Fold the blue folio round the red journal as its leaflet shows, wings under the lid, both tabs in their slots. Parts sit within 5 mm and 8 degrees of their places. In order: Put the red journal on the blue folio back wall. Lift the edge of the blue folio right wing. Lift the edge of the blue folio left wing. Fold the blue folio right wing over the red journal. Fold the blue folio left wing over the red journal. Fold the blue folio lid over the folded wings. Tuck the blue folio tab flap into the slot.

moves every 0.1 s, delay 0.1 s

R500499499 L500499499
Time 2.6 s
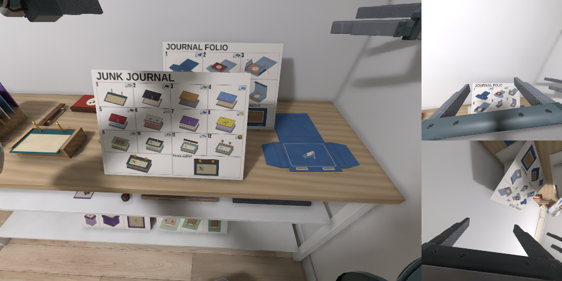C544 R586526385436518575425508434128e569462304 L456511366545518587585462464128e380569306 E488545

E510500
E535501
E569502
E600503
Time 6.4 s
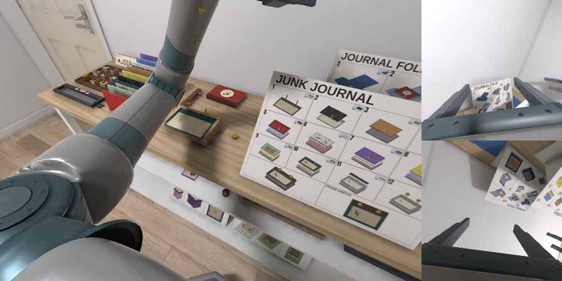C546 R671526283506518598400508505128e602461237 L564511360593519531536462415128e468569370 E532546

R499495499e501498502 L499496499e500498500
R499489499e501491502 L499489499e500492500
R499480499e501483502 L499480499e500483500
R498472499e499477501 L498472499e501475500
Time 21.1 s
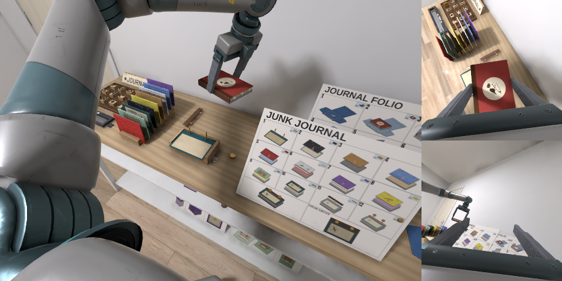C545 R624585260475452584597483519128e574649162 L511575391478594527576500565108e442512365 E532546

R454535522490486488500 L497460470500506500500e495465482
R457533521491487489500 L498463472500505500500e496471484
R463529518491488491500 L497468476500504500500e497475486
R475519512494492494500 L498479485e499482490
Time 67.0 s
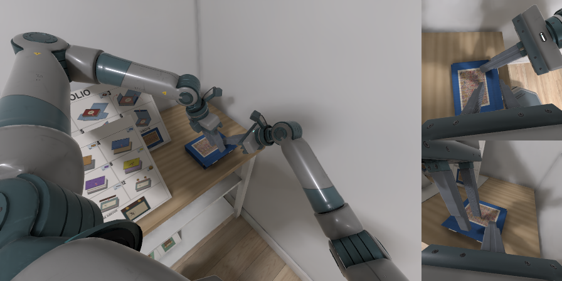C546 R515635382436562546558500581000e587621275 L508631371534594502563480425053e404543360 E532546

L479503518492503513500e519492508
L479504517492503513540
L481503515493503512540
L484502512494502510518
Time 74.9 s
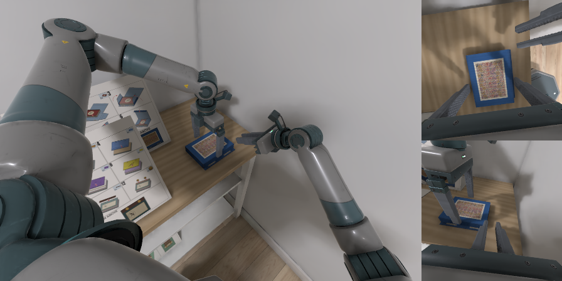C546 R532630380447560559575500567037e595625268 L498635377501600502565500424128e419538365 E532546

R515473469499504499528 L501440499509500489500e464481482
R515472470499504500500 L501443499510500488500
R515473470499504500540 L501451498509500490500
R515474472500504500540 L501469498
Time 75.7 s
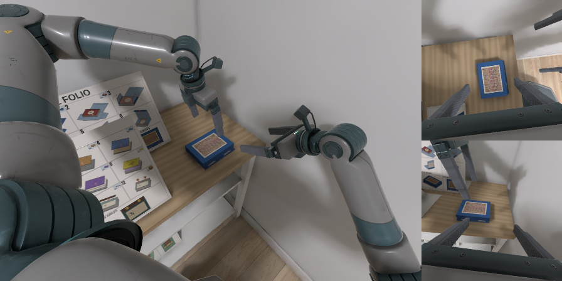C546 R541613362453561563580500560128e605624261 L499609378519597516565500424128e403530357 E532546

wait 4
L501499498
L501498498
hold
hold
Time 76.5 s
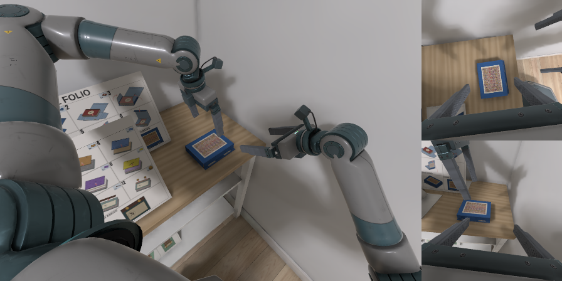C546 R541613362453561563580500560128e605624261 L499609377519597515565499424128e403530357 E532546

hold
hold
hold
hold
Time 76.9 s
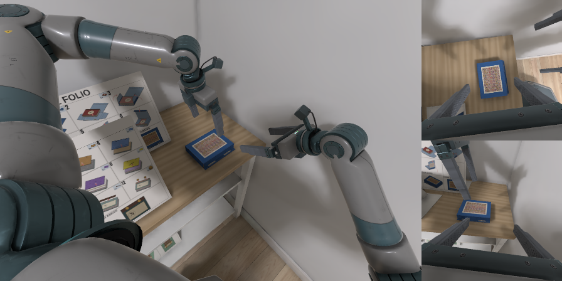C546 R541613362453561563580500560128e605624261 L499609377519597515565499424128e403530357 E532546

hold
hold
hold
hold
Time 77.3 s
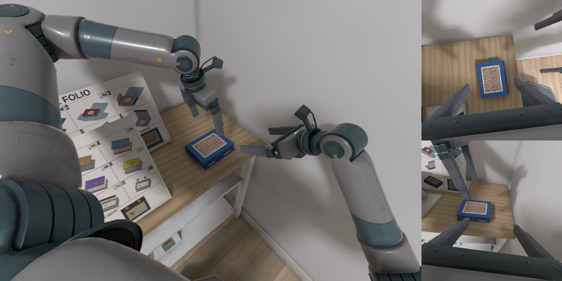C546 R541613362453561563580500560128e605624261 L499609377519597515565499424128e403530357 E532546

done
